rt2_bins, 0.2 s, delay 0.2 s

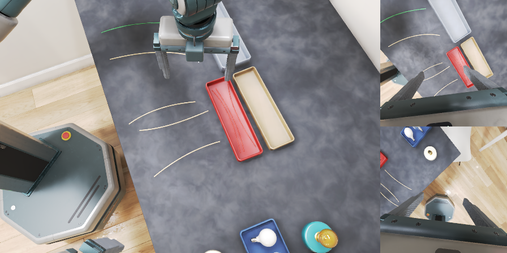R 599 13 236, 0 0 -100, 0 -100 0, 128. L 535 466 162, 0 0 -100, 90 44 0, 128. Camera 703 190 743, -19 26 -95, 86 50 -4

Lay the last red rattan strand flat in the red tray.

1 128 128 128 128 128 128 0 128 128 128 128 128 128 0
